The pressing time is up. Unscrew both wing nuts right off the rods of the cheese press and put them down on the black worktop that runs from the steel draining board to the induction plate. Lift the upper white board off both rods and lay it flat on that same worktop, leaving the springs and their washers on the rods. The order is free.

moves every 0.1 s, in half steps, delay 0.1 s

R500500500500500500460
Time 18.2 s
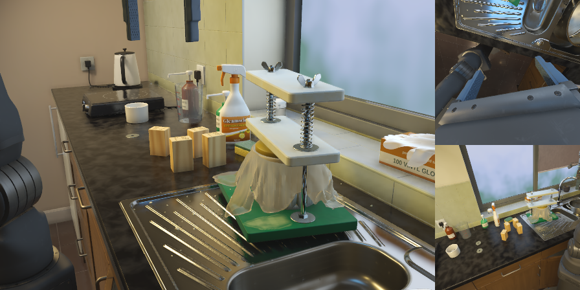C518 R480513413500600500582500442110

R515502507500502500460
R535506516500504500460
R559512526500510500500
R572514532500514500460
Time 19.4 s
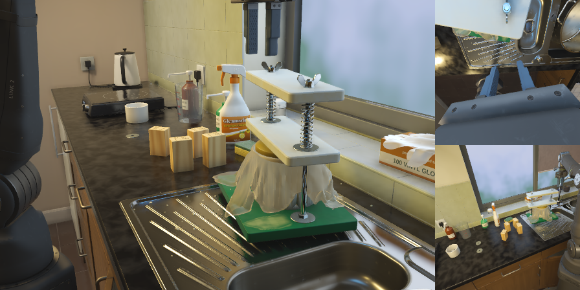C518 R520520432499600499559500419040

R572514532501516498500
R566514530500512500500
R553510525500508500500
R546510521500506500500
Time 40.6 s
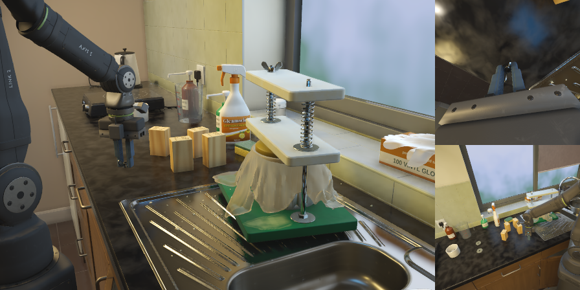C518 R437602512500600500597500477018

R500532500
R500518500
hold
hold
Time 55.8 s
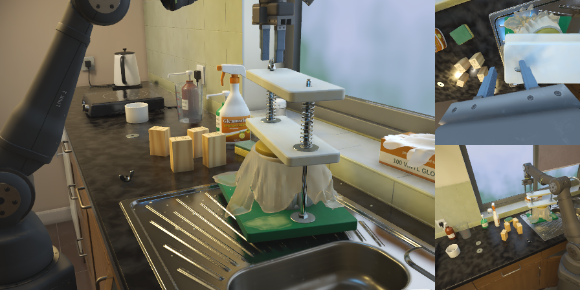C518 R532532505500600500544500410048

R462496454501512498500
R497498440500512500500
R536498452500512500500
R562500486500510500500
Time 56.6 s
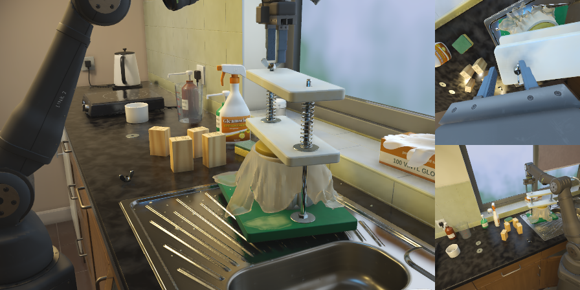C518 R535531502500600500527500404048

R439496505500510500500
R447500468500512500500
R485498444500512500500
R527498444500512500500
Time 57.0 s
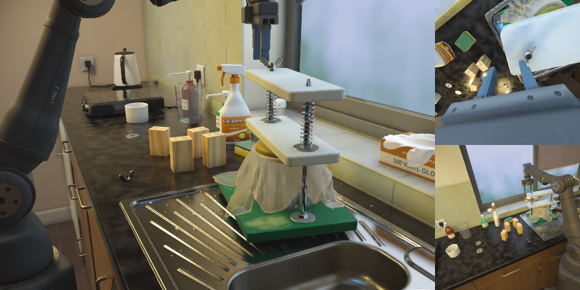C518 R525531503500600500519500402048

R558500470500512500500
R563500508500512500500
R544502543500512500500
R511500563500510500500
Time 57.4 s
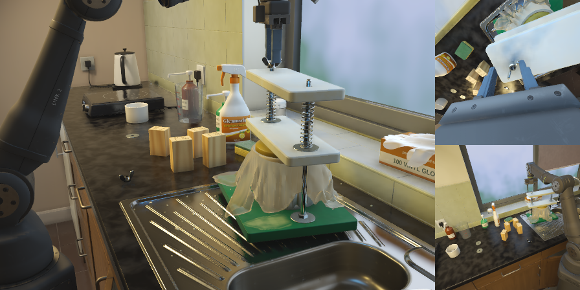C518 R533531497500600500512500401048

R469500551500510500500
R444500520500512500500
R443496478500512500500
R466500449500512500500
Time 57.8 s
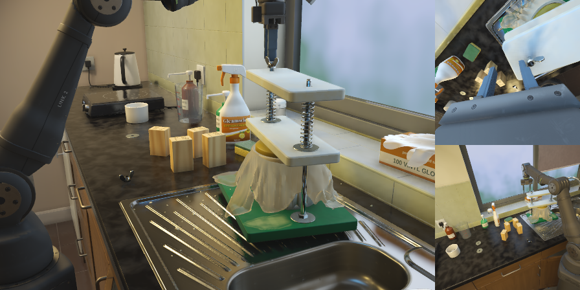C518 R532531507500600500503500400048

R511500443500512500500
R546498458500512500500
R569502495499512502500
R560500529500510500500
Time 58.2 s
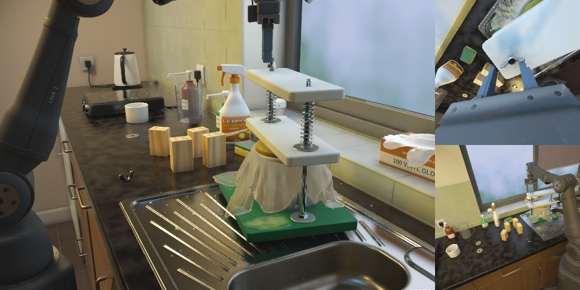C518 R531531497500600500493500400048

R522502553500510500500
R478498557501510498500
R448498532501510498500
R439498496500512500500
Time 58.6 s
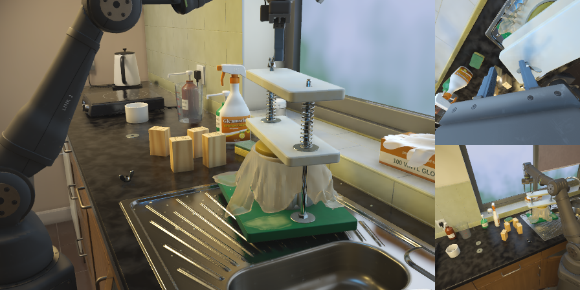C518 R536530506500600500485500401048

R461498460500512500500
R497500440500512500500
R535500449500512500500
R554500477499512502500
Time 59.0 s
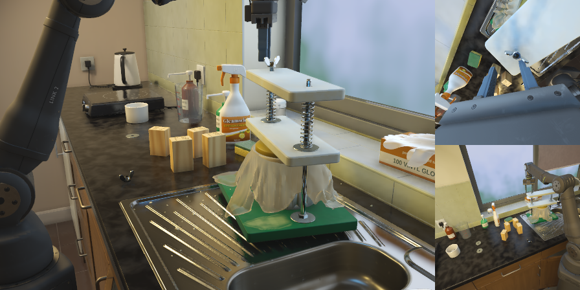C518 R528530501500600500478500402048

R533508487
R495512490
R477512491
R483512494
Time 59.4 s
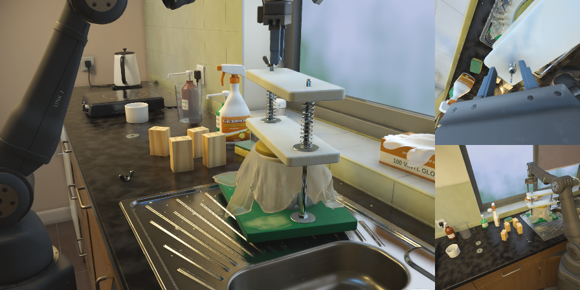C518 R535531496499600500472500404048

R489506496
hold
hold
hold
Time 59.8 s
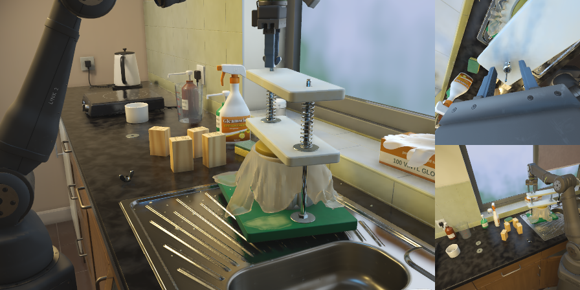C518 R532533494500600500472500404048

R500500500500500500466
hold
hold
hold
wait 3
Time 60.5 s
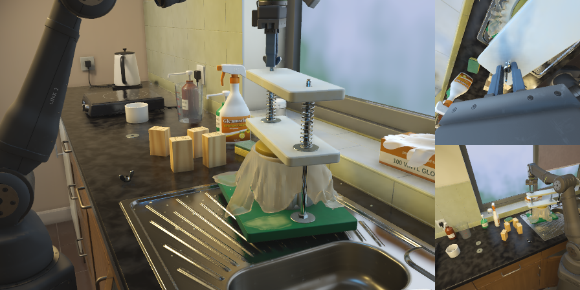C518 R532533494500600500472500404018

hold
R500500500500476500494
R500500500500434500500
R500500500500406500500
R500500500500396500500
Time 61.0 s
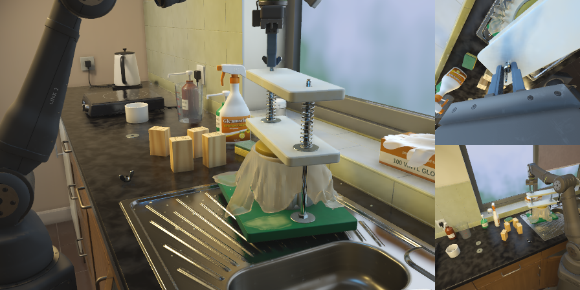C518 R532533494500600500485500401018

R500500500500394500500
R500498500500392500500
R500498500500394500500
R499498502500396500500
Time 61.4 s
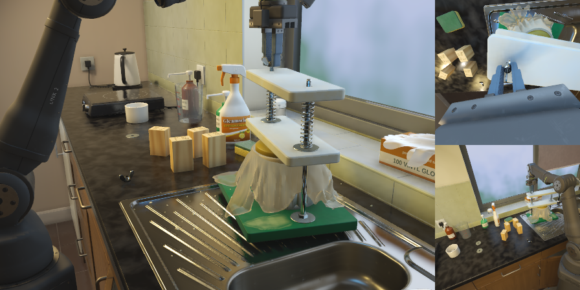C518 R532533494500600500566500425018

R499498502500392500500
R499498502502394501500
R500498500502392501500
R500500500500396500500
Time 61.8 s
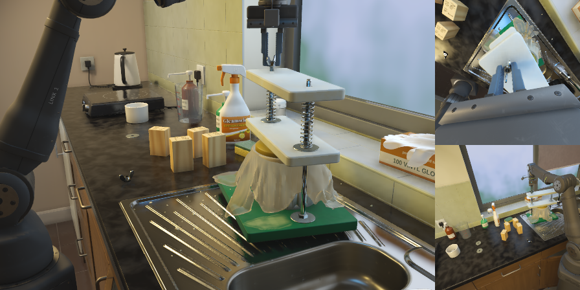C518 R532533494500600500599500484018

R500498500500418500500
R499496502500460500500
hold
R500498500
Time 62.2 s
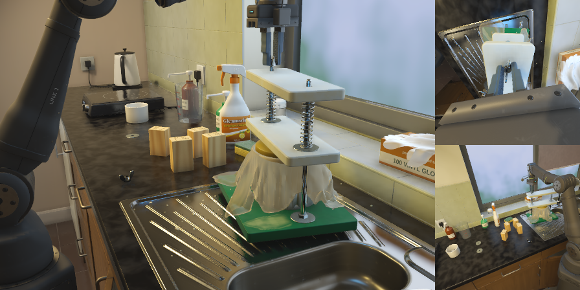C518 R532532494500600500588500548018

R501500498500500500500
R500500500
hold
R496492502
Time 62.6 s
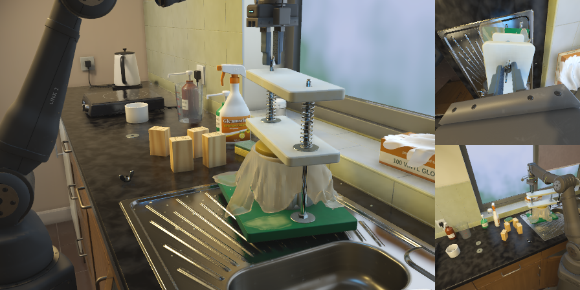C518 R532532495500600500588500548018

R488482504
R470480510
R446490519
R423496526500502500500
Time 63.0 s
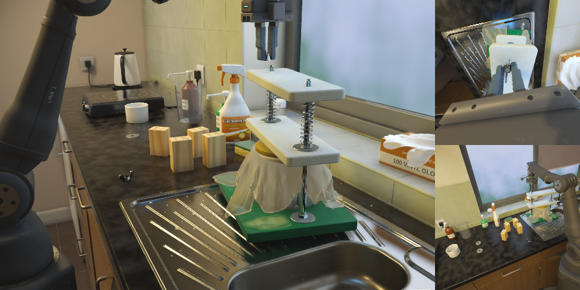C518 R527529496500600500588500548018

R411500531
R405504534500502500500
R402510534500504500500
R406518532
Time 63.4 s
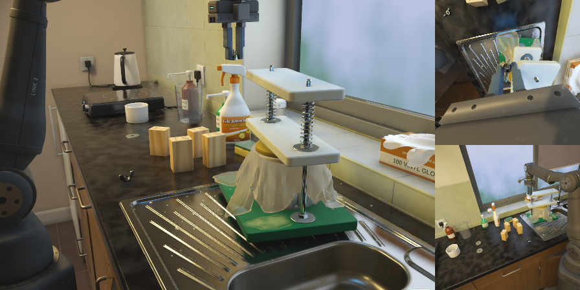C518 R510530502500600500588500547018

R406528532502504501500
R405536534
R408542533501504503500
R414546530499504502500
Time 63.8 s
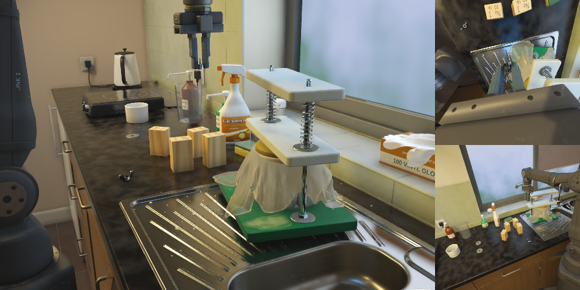C518 R490535509501600500589499545018

R415550528500504500500
R415554528500504500500
R417556529502504501500
R419554530502504501500
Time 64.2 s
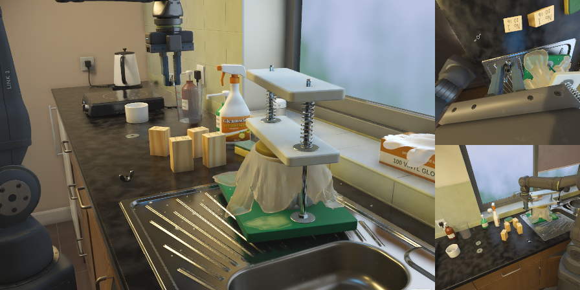C518 R471546515501600500591500542018

R417554529502504501500
R420558529499504502500
R421558527499504502500
R425566527502504501500
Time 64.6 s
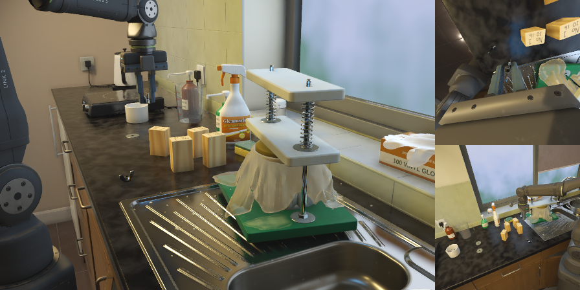C518 R451560522500600499592500539018

R432572524502504501500
R441580520
R449588518500502500500
R461590514500504500500
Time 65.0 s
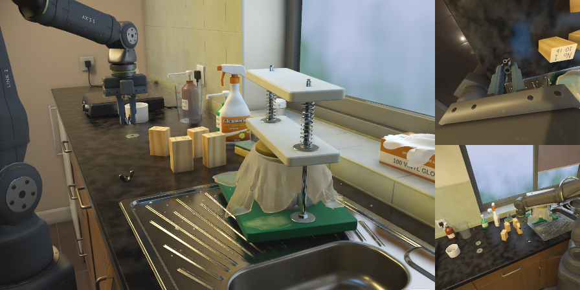C518 R437577526500600500593500537018

R472592511
R482588506502502501500
R491578504
R495568501
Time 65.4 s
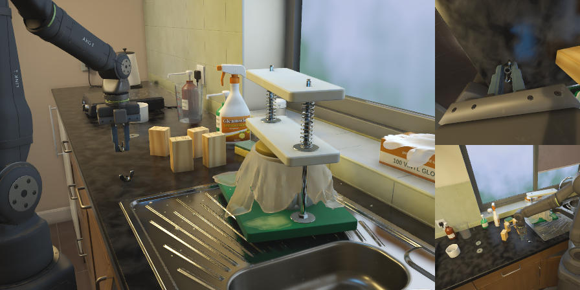C518 R432594528500600500594500535018

R497558501
R500546500
R501536498
R501524498
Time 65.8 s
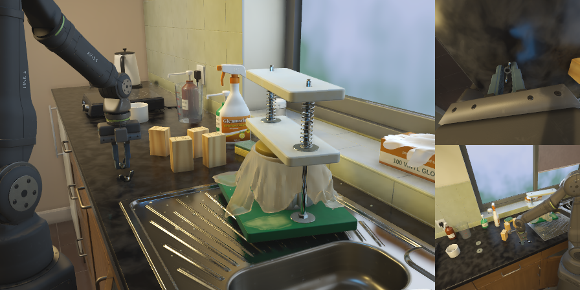C518 R431608528500600500594500535018

R500514500
R500508500
hold
hold
R500500500
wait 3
R500500500500500500522
hold
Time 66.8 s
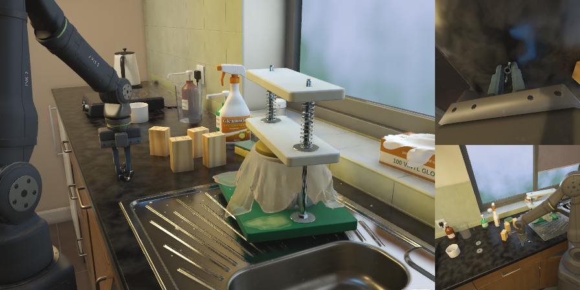C518 R431611528500600500594500535018

hold
hold
hold
hold
R500474500
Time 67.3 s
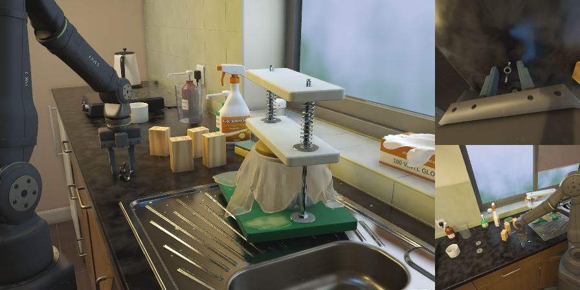C518 R431611528500600500594500535040

R500444500
R501418498
R505406499
R514396492500502500500
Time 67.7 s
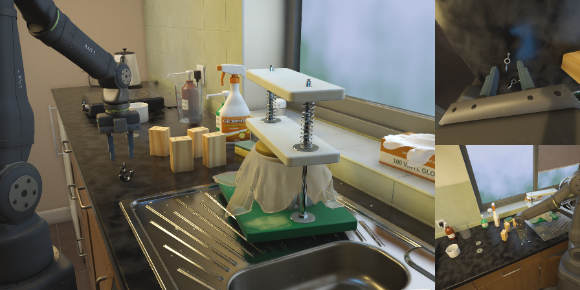C518 R431598528500600500594500535040

R522396487500504500540
R533398480500504500540
R544404473498502499540
R557414467498502499540
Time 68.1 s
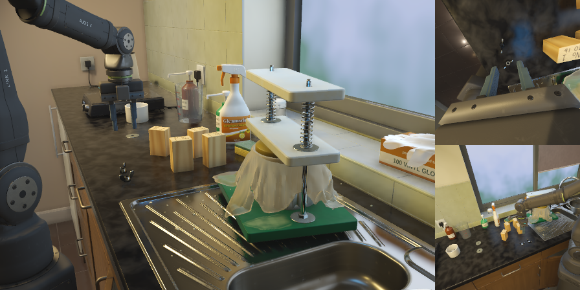C518 R437575525500600501595500533040

R564422464500504500540
R571430459499504502538
R576438455498504499500
R582440454498504499500
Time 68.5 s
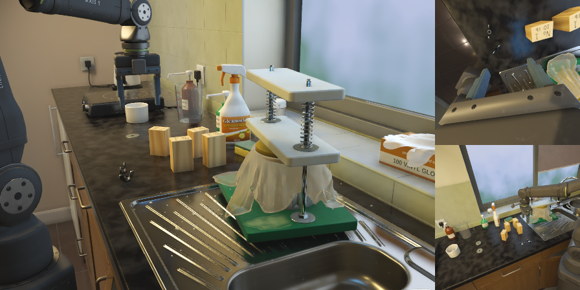C518 R449560518500600501595500531080

R580442453498504499500
R579444454500504500500
R580442453500506500500
R582446454
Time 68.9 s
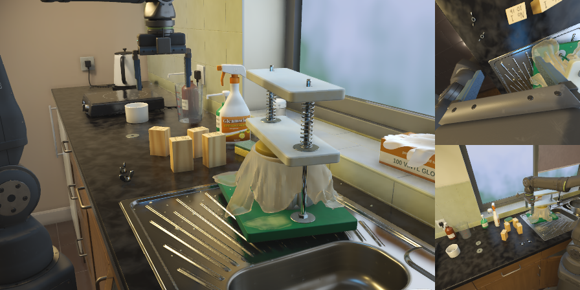C518 R469546507499600501596500527110

R583446452498504499500
R586452451498504499500
R587458450498504499500
R590466447498504499500
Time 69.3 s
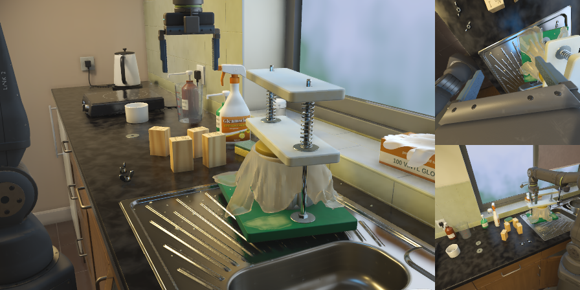C518 R487534496499600500597501524110

R588472448499504497500
R596482446501504498500
R593490446500504500500
R596498446
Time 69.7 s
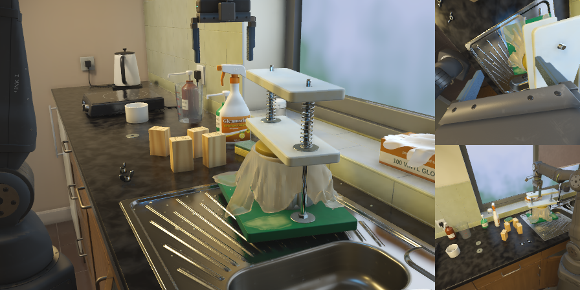C518 R504529487500600501598500522110

R588504448498502499500
R587506450
R574506456
R564510464
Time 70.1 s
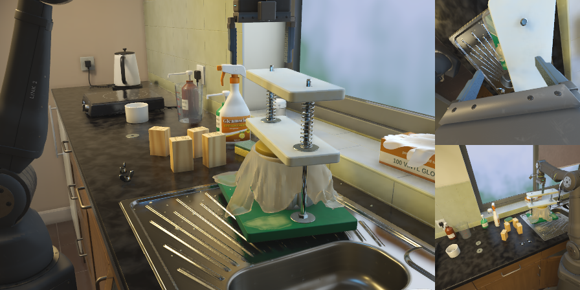C518 R526529474500600500598500520110

R553516471
R540520477
R525520485
R513512494
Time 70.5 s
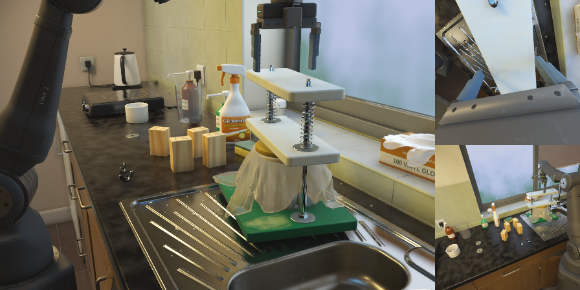C518 R536533468500600500598500520110

R504506498
hold
hold
hold
R500504500
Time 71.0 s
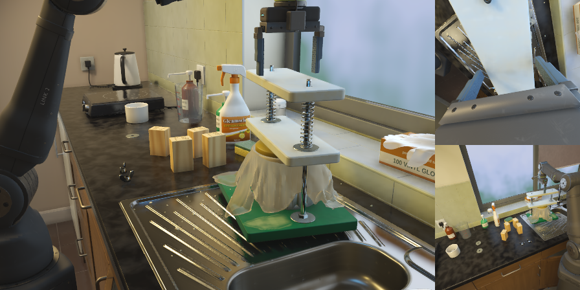C518 R537534468500600500598500520110

R500508500
R500512500
R500512500
R500512500
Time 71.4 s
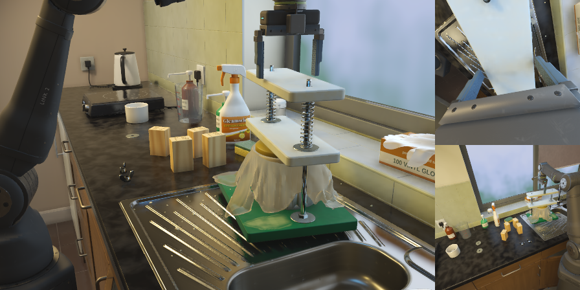C518 R537536468500600500598500520110

R500512500
R500512500
R500512500
R500510500
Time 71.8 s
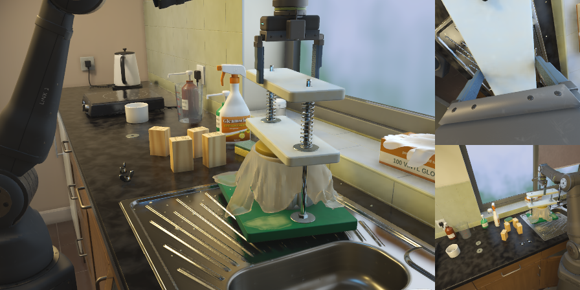C518 R537539468500600500598500520110

R500506500
hold
hold
R500500500500500500488
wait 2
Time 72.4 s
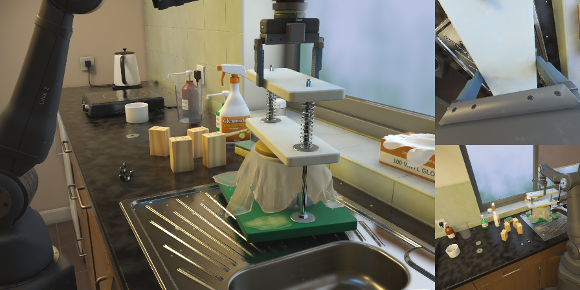C518 R537540468500600500598500520110

hold
hold
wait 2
R500490500
R500478500
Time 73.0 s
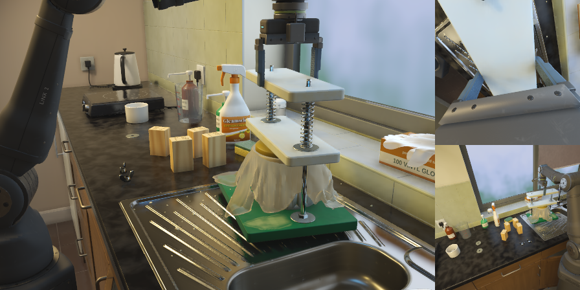C518 R537540468500600500598500520106

R500468500
R500462500
R500460500
R500462500
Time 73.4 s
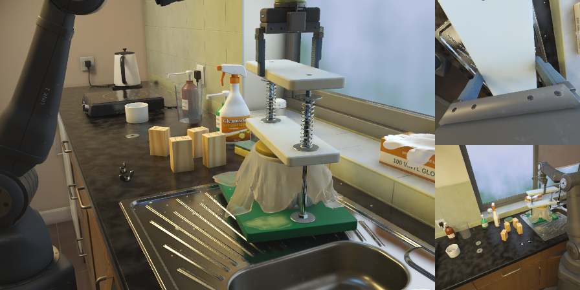C518 R537534468500600500598500520106

R500474500
hold
hold
R480496518
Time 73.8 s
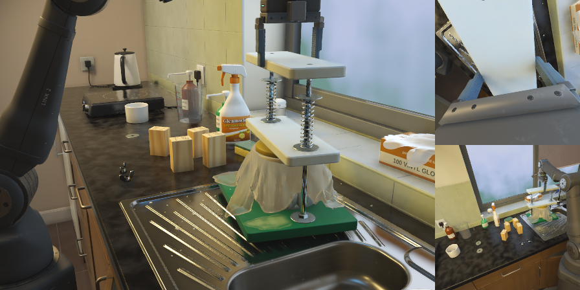C518 R537530468500600500598500520106

R458494538
R438492556
R428494564
R423492570
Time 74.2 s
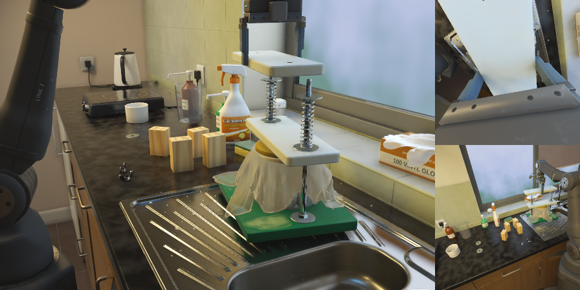C518 R529530475500600500598500520106

R422492572
R419492572
R419492572502498501500
R419492572502496501500
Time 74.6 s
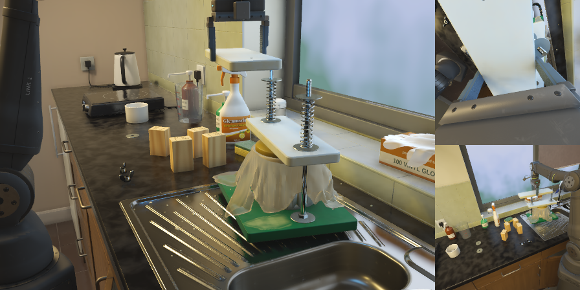C518 R510529492500600500598500520106

R418494574500496500500
R422498572500496500500
R419502572500494500500
R422508572502494501500
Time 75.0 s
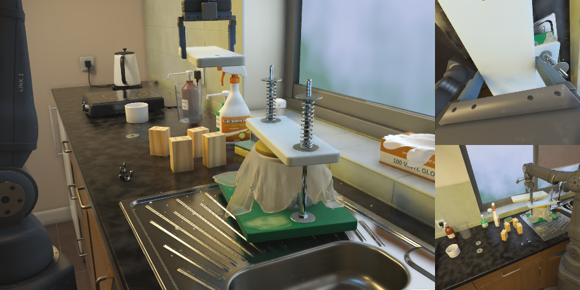C518 R493529507500600500597500523106

R422516572502494501500
R424524571500494500500
R425528567500494500500
R424534568502494501500
